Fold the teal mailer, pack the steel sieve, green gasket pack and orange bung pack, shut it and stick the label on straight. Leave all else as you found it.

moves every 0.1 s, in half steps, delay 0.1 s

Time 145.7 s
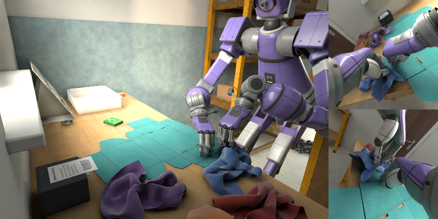C519 R542600419503594465507465407000t514552620i523549625m504552624r487551622e554568529 L556589417500600502574499567000t525454623i521440626m508452626r488456620e643565413

L493494493
L493492491
L490492489
L488492490
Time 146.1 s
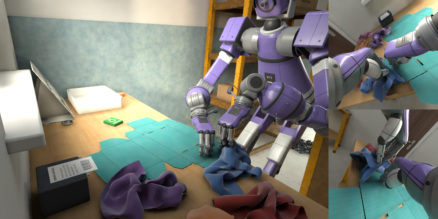C519 R542600419503594465507465407000t514552620i523549625m504552624r487551622e554568529 L555587416500600502574499567000t525454623i521440626m507452626r488456620e642565413

L490492489
L490492489
hold
hold
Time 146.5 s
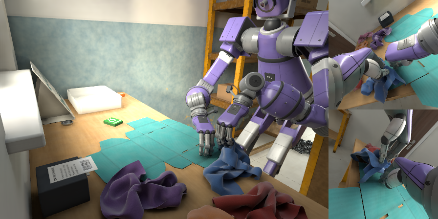C519 R542600419503594465507465407000t514552620i523549625m504552624r487551622e554568529 L554586415500600502575499567000t525454623i521440626m507452626r488456620e641564413

L495496493
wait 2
L505500503505504505500
L517504518512512512500
L522508525516514514500e558500495
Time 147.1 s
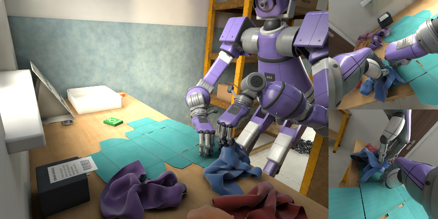C519 R542600419503594465507465407000t514552620i523549625m504552624r487551622e554568529 L556586418496600506577499563000t525454623i521440626m507452626r488456620e645565412

L521510529516514514500e556498495
L518512528518512513500
L516512526518508511500
L514512522516506510500
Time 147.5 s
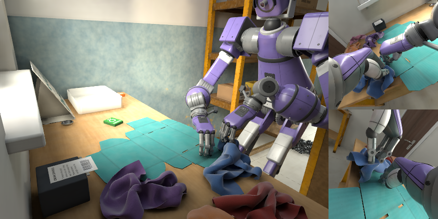C519 R542600419503594465507465407000t514552620i523549625m504552624r487551622e554568529 L560588424488598518583500557000t525454623i521440626m507452626r488455620e656565412

L510512523516504510500
L508510523516504510500
L508510523515502508500
L505510521515502508500
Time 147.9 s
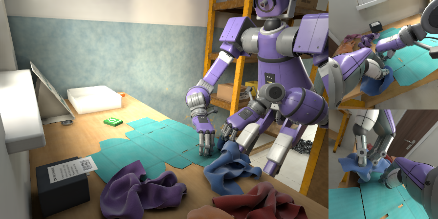C519 R542600419503594465507465407000t514552620i523548625m504552624r487551622e554568530 L562589430481594529584500554000t525454623i521440626m507452626r487452622e663565414

L503510522513502508500
L501510522513502506500
L499508520515500506500
L498506514
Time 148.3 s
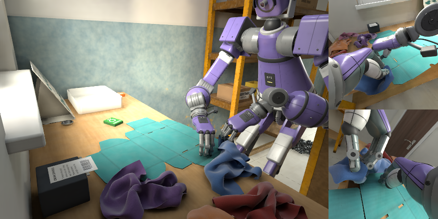C519 R542600419503594465507465407000t514552621i523548625m504551624r487551622e554568530 L562590434476589538585501553000t525454623i521440626m508452626r487449623e667565417

hold
L501504506
hold
L501504506504500497500
L499506508506500499500
L496508511506500501500
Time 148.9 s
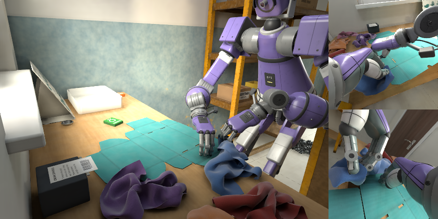C519 R542600419503594465507465407000t514552621i523548625m504551624r487551622e554568530 L562591434475589539585501553000t525454623i521440626m508452626r487449623e668566417

L494510513508500501500
L494510515508500501500
L494508515508500501500
L494510515508500501500
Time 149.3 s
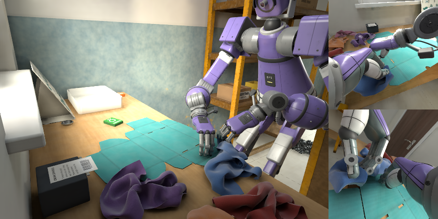C519 R542600419503594465507465407000t514552621i523548625m504551624r487551622e554568530 L560592436473586542585501553000t525454623i521440626m508452626r487449623e667566418

L496510515508500501500
L496510517508498501500
L495510517508498501500
L495510517508500501500r502507497
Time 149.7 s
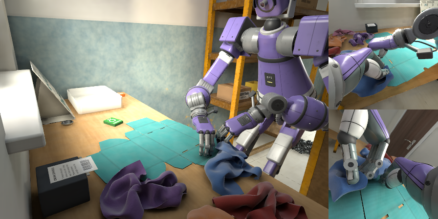C519 R542600419503594465507465407000t514552621i523548624m504551624r487551622e554568530 L559593437471584545585501553000t525454623i521440626m508452626r487448623e667567420

L495510517510500500500
L493510519510500500500
R497548509 L493510519510500502500r501506497
L493510519
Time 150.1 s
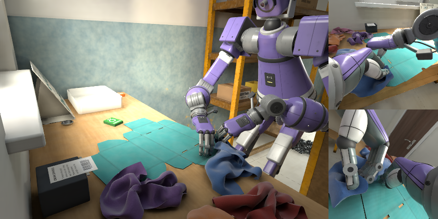C519 R542600420503594466507466406000t514551621i522547624m504551624r487551622e554568530 L558593439469582548585501553000t525454623i521440626m508452626r488449622e667568421

L495510517508500501500
L496510517r501504498
L498510514508500499500
hold
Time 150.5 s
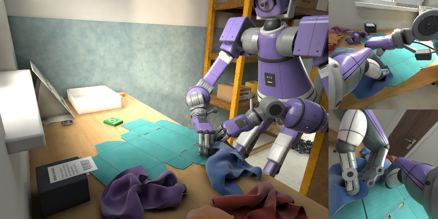C519 R542600420503594466507466406000t513551621i522546624m504550624r487551622e554568530 L557594440467580550585502553000t525454623i520440626m508452626r488450621e667569422

Lr500503499
hold
hold
hold
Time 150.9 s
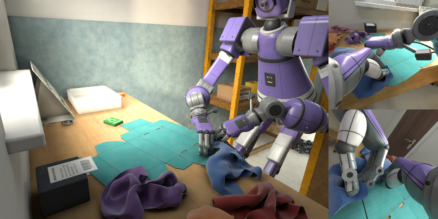C519 R542600420503594466507466406000t513551621i522546623m504550624r487551622e554568530 L557594440467580550585501553000t525454623i520440626m508452626r488450621e667569422

hold
hold
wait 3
L499502506499500494500
L500498498493498491500
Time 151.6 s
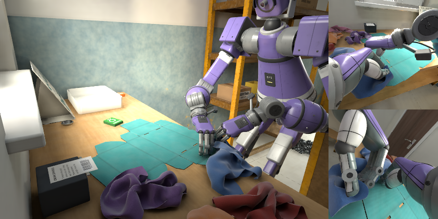C519 R542600420503594466507466406000t513551621i522545623m504550624r487551622e554568530 L557594440467580550585501553000t525454623i520440626m508452626r488450621e667569421

L500496490490496489500
L500494486488494488500
L499492482486494488500
L498492476484496486500
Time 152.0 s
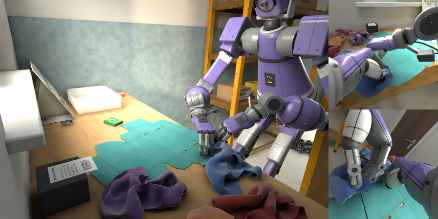C519 R542600420503594466507466406000t513551621i522545623m504550624r487551622e554568530 L557592437472587541583500556000t525454623i521440626m508452626r488450621e664569420

L499492470481496485500
L499492466479496483500r500502499
L498492460477496483500
L497492456475496482500
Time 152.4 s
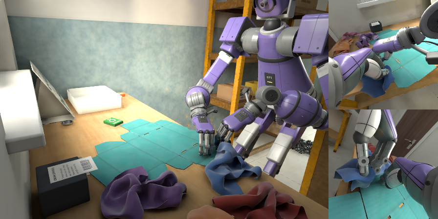C519 R542600420503594466507466406000t513551621i522545623m504550624r487551622e554568530 L558590430481594528582500558000t525454623i521440626m507452626r488452620e658568417

L496494458477496481500
L494496460479498483500
L493498465479500485500
L492502471482500487500
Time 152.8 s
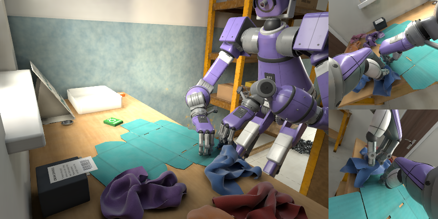C519 R542600420503594466507466406000t513551621i522545623m504550624r487551622e554568530 L558589421492599511580500560000t525454623i521440626m507453625r488453620e650566413

L490502475484500488500
L492500477489500492500
L493500483493500495500
hold
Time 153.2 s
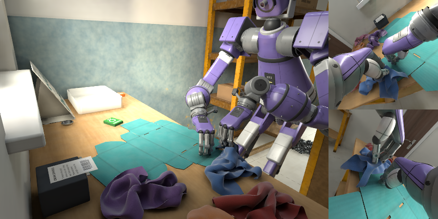C519 R541600420503594466507466406000t513551621i522546624m504551624r487551622e554568530 L557589416500600501580500559000t525454623i521440626m507454625r488453620e646565412

hold
hold
hold
L497496509502498502500
L495494521505496505500
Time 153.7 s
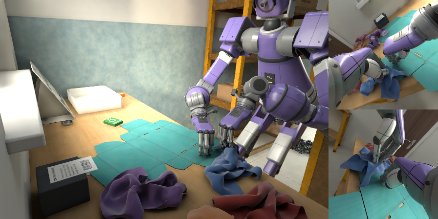C519 R541600420503594466507466406000t513551621i522546624m504551624r487551622e554568530 L557589416500600500580500560000t525454623i521440626m507454625r488453620e646565413

L494492527507496505500e493506509
L494492529509496505500e493506509
L492494529509496505500
L494494527509496505500
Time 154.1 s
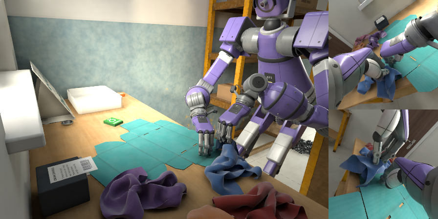C519 R541600419503594466507466406000t513551621i522546624m504551624r487551622e554567530 L556587423496600505578500562000t525454623i520440626m507454625r488453620e644567415

L496498517
hold
hold
hold
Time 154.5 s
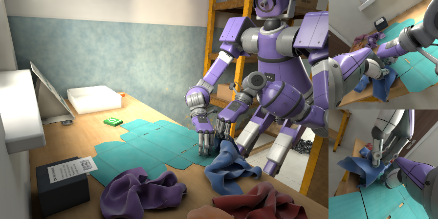C519 R541600420503594466507466406000t513551621i522546624m504551624r487551622e554567530 L556586426494600508578500563000t525454623i520440626m507454625r488452620e644567416

hold
L497500496
L498498498
L496494499
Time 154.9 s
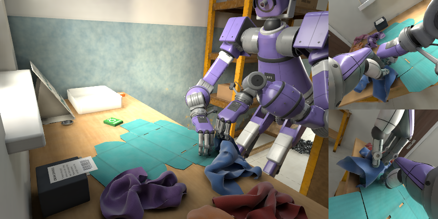C519 R541600420503594466507466406000t513551621i522546624m504551624r487551622e554567530 L556586426494600508578500563000t525454623i520440626m507454625r488452620e644567416

L496492499
L498492498
L498492498
L496492499
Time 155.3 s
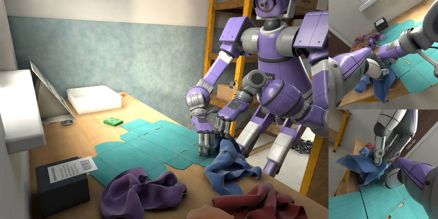C519 R541600420503594466507466406000t513551621i522546624m504551624r487551622e554567530 L556584427494600508578499563000t525454623i520440626m507454625r488452620e643567416

L496492499
L498490498
L497490496
L497490496
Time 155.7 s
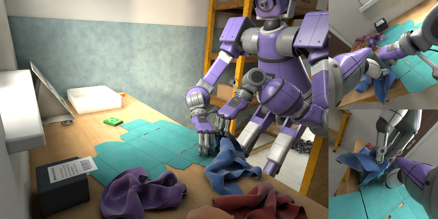C519 R541600420503594466507466406000t513551621i522546624m504551624r487551622e554568530 L556582427494600508578499563000t526454623i520440626m507455625r488452620e642567416

L496488499
L496486499
L498486498
L497486496
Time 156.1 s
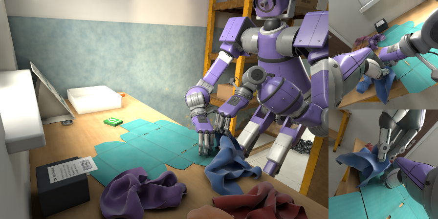C519 R541600420503594466507466406000t513551621i522546624m504551624r487551622e554567530 L555581427495600508578499563000t526454623i520440626m507455625r488451621e641567416

L498488498
L498488498
L498486498
L498486498
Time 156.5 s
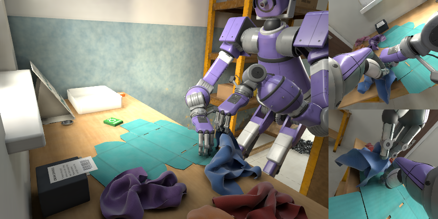C519 R541600420503594466507466406000t513551621i522546624m504551624r487551622e554568530 L555579427494600508578499563000t526453622i520440625m507455625r487451621e640566415

hold
hold
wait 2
L497492496
L497488496
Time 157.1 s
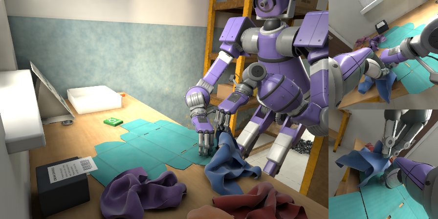C519 R541600419503594466507466406000t513551621i522546624m504551624r487551622e554567530 L555578427494600508578499563000t526453622i520440625m507455624r487451621e639566415

L498486498
L500486498
L500486498
L497484496
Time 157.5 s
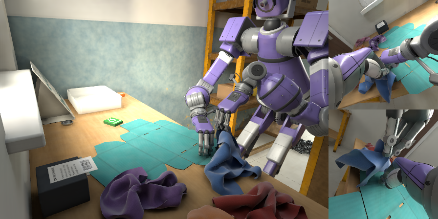C519 R541600419503594466507466406000t513551621i522546624m504551624r487551622e554568530 L555577427495600508578499563000t526453622i520440626m507455624r487451621e638566415

L498482498r501503499
L498482498
L497484496
L497484496
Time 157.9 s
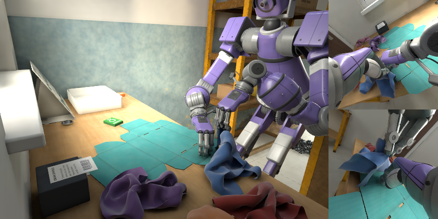C519 R541600419503594466507466406000t513551621i522546624m504551624r487551622e554567530 L555576427495600508578499563000t526452622i520439626m507456624r488452621e637566415

L497474496
Ri497487493r500498500 L500494500t497483490m500501500
Ri497486493r500496500 L500506500t497483490
L500504498
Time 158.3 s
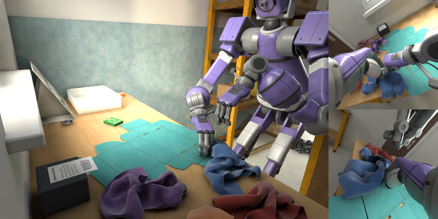C519 R541600420503594466507466406000t513551621i522546624m504551624r487550622e554567530 L555572427494600508578500563000t522447620i520440626m505462621r488454620e636565415

L497498496m500496500r500499500
L496498499
L496498499
hold
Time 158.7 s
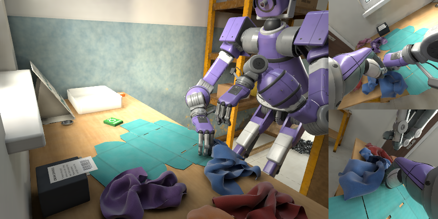C519 R542600420503594466507466406000t513551621i521546624m504551624r487547622e554567530 L555571427494600508578500563000t521447620i520440626m505459621r488453620e635565415

hold
L499504494
L502504484495500497500t497487493i500517494m499498501r500499500
L506504471491500493500t495499499i500512497m499493503r499495501
